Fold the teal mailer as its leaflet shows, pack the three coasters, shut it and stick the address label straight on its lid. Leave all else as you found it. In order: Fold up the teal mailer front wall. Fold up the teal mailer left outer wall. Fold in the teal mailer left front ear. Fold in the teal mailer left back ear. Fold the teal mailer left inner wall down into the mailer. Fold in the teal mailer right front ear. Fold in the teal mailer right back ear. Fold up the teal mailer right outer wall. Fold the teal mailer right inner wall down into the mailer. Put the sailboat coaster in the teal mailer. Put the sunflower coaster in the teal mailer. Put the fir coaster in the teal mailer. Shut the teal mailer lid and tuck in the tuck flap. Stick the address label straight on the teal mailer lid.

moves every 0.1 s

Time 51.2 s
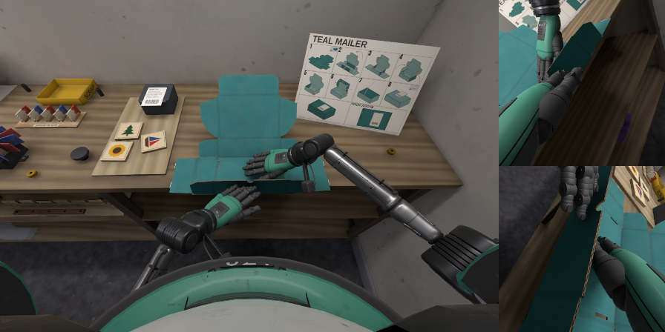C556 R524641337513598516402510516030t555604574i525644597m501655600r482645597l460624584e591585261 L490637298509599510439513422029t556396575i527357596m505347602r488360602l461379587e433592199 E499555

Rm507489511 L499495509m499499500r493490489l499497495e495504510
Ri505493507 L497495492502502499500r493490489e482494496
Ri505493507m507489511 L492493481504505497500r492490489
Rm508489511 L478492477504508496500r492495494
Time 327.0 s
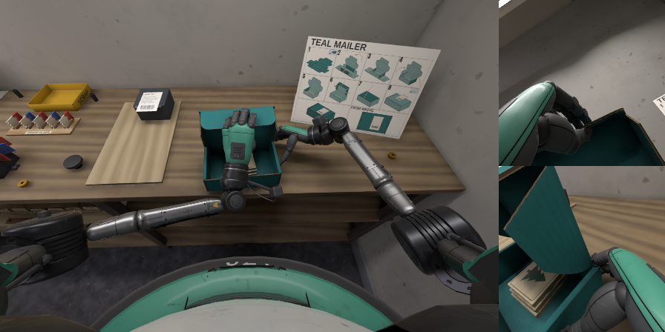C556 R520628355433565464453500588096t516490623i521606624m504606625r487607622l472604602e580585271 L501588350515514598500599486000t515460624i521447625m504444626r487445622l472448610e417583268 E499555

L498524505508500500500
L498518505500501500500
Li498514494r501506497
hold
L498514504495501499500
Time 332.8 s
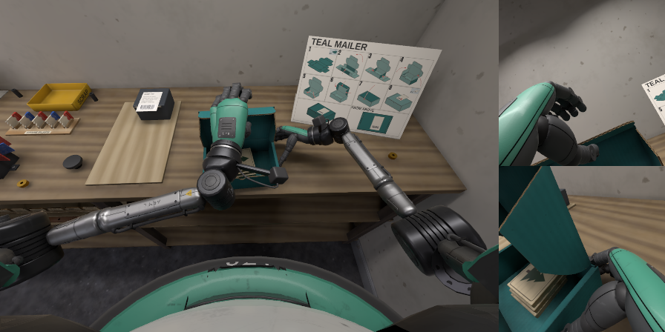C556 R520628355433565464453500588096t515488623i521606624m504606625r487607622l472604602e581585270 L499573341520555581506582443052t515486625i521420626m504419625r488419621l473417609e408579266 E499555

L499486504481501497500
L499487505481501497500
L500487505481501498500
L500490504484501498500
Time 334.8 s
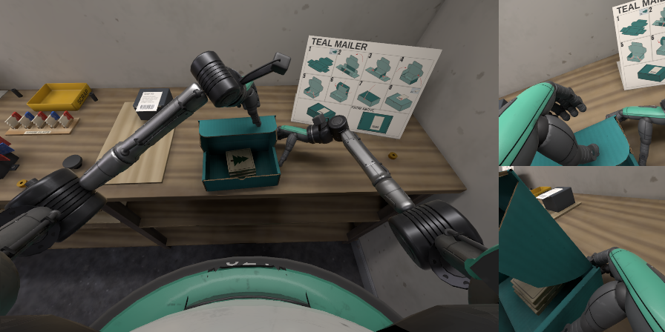C556 R520628354435565461448500586096t515488623i521606624m504606625r487607622l472604602e580584272 L504584349533594509510506401051t515485625i521420626m504419625r488419621l473417609e422574280 E499555

L502525475490500499500
L502525478491500500500
L504525481498500503500t500502500
L506524483506500505500t500501499m501501501
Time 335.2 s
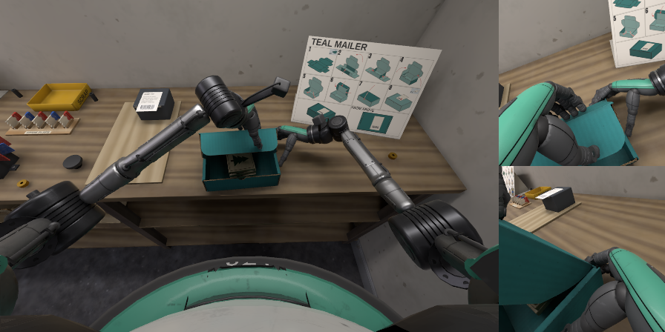C556 R520628354435565461448500586096t515488623i521606624m504606625r487607622l472604602e580584272 L505594339533595500510496401054t515488625i521420626m504419625r488418621l473417609e421578277 E499555

L508523484511500506500t500500499
L507522486513499506500i500501500m500500501l500501500
L506522489514499505500t500493500i500503500m500501500l500505500
R500500500 L503521492515500504500t501491500i500504499m500502499
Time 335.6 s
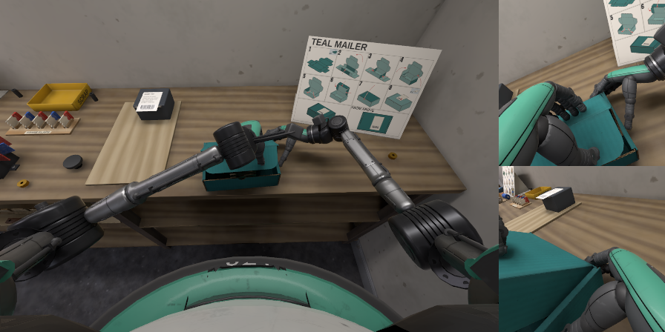C556 R520628354435565461448500586096t515488623i521606624m504606625r487607622l472604602e580584273 L508603334525596516511514402055t514490624i521421626m504418626r488419621l473419609e421582272 E499555

L501514499512500502500t501490500
L500507506507500501500t501493500i500503500m500503500r500501500l499502500
L499502508503500500500t500496500i500501500
Lt500497500i500499500m500501500
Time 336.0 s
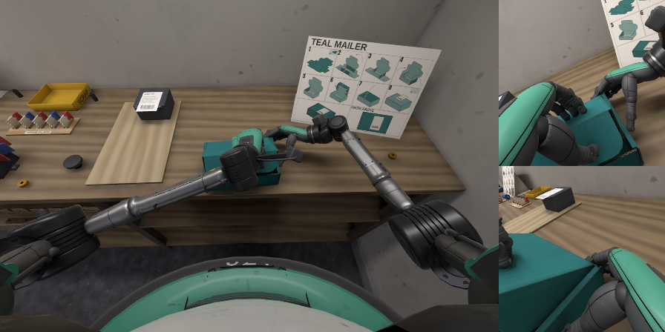C556 R519628354435565461448500586096t515488623i521607624m504606625r487607622l472604602e580584273 L508607335523594527510526404049t515486624i521425625m504420625r488419621l472423609e420583269 E499555

Lt500498500
Ri501499501 Lt500499500
L500500503499500500500i500499500
L499498511495500500500e502494509
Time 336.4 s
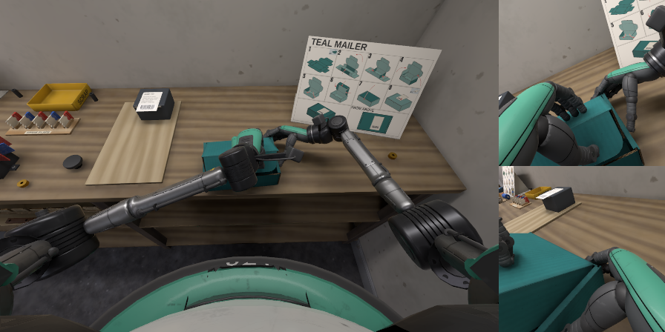C556 R519628354435565461448500586096t515488623i521606624m504606625r487607622l472604602e579584273 L508607335523594527510525404051t515487624i521423625m504420625r488419621l472423609e420583269 E499555

L498497518491500499500t500499500e504492514
L498502515
Ri500498501 L499510506499500500500i500497500l501495500
Ri500497501 L500517499505500501500
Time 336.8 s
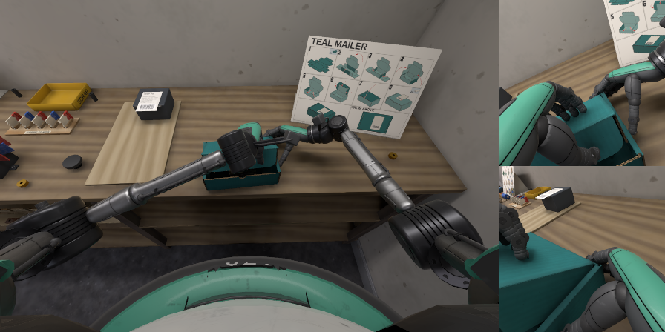C556 R519628354435565461449500586096t515488623i521607624m504606625r487607622l472604602e579584272 L507608339524595519510517402054t515490624i521422625m504420625r488420621l472422609e420581272 E499555

L500519496509499501500t500495500l500495500
L500520493512499501500t500493500m499500501
Ri500496501 L500519490513500501500t500491500
L500514493509500501500t500490500m499501501
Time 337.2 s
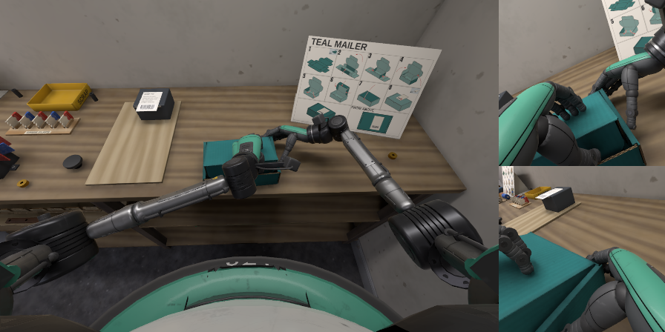C556 R519628354435565461449500586096t515488623i521607623m504606625r487607622l472604602e579584273 L508614337522592533510532406058t515492624i521420625m505417625r488418621l472417609e419584267 E499555

Lt500489500
Ri500496501 Lm499505500
Ri501495502 L499502501t500489499
Ri501493502 Lt500489499m499506499r499503500
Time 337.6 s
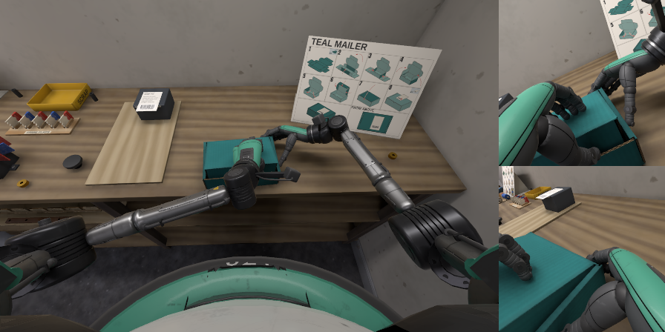C556 R519628354435565461449500586096t515488623i521607623m504606625r487607622l472604602e579584273 L508615336521591537509535407057t515490625i521420625m504416626r488417621l472417609e419585265 E499555

Ri500491503 Lt501488499m499507499
Lt501488499m499508499r500504500
Ri500490503 Lt501488499
Ri500490503 Lt501487499m500509499r500504500
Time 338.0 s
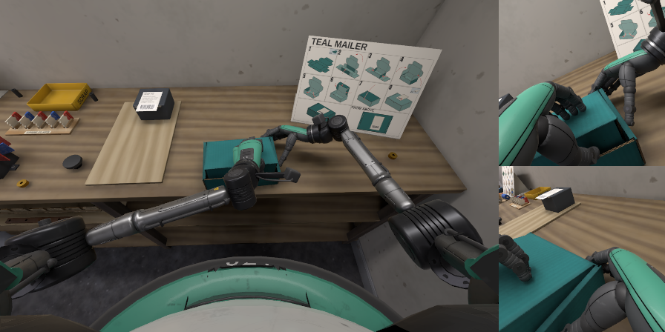C556 R519628354435565461449500586096t515488623i521605624m504606625r487607622l472604602e579584273 L508615336521590537509536407056t514489624i521420625m504417626r487418621l472417609e419585265 E499555

Ri500489503 Lr500504500
Lm500509499
Ri500490502 Lt502487499m499509499r500504500
Ri500490502 Lt502487498m499509498
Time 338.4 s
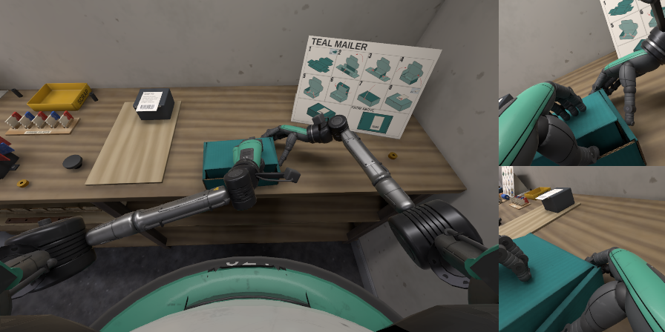C556 R519628355434565461449500586096t515488623i521602625m504606625r487607622l472604602e579584273 L508615336521590537509536407054t514488625i521420625m504418626r488419621l472417609e419585265 E499555

Lt502486498m499510498
hold
Ri500490502 Lr499503501
hold
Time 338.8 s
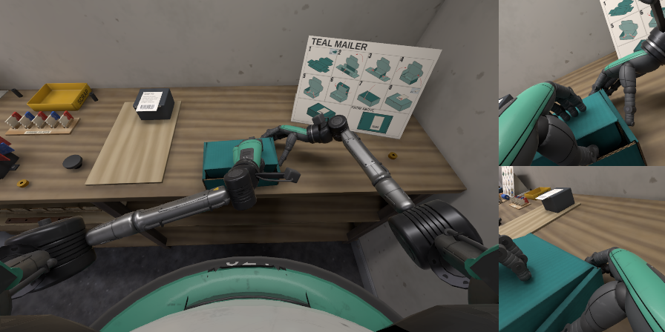C556 R519628355434565461449500586096t515488623i521601625m504606625r487607622l472604602e579584273 L508615336521590537509536407052t514487624i521420625m504420625r488420621l472417609e419585265 E499555

Ri500490502
Lt503488499r499502500
Ri500490502 Lm500508500
hold
hold
Lr500501500
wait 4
Lm500507500
Lr501500500
hold
hold
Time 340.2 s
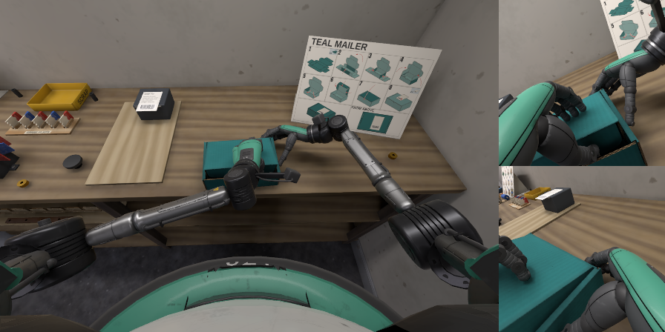C556 R519628355434565461449500586096t515488623i521601625m504606625r487607622l472604602e580584273 L508615336521590538509536407052t515486624i521420625m504420625r488420622l472417609e419585265 E499555

Lm500507499
Lr500499500
hold
Lr499499500
hold
hold
Lm499507500
hold
Lt502489499
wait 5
Lt502490499m499507500
hold
hold
hold
hold
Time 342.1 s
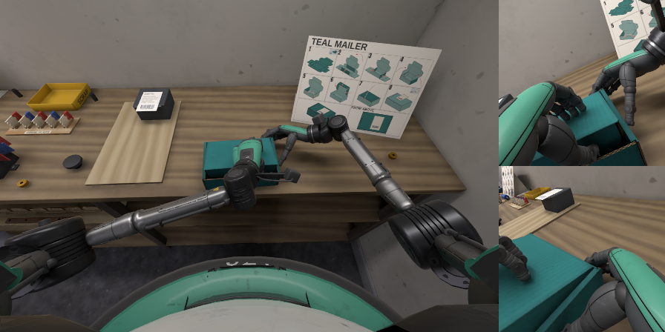C556 R519628355434565461449500586096t515488623i521601625m504606625r487607622l472604602e580584273 L508615336521590537509536407052t515486624i521420625m504420625r487419622l472417609e419585265 E499555

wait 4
Lt502491499
hold
hold
hold
Lm499506500
Lt502492500i500498501m499504501r500499500l500498500
L501504494498499503500t502497500i500495501m499500501r500495500l500495500
L502506487497497506500t502498500m499499501
Ri500490502 L501508487494497505500t501498500i500497500m499499500l500497500
